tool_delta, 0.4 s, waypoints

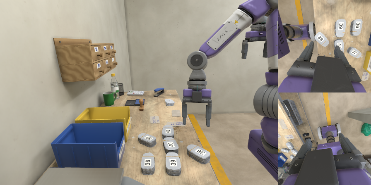R 597 105 857, 0 100 0, 100 0 -9, 94. L 191 294 540, -8 96 -27, -95 0 31, 71. Camera 1320, -2 29 96, 100 7 0

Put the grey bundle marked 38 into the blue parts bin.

R500500500500500500500 L494495538517504446500
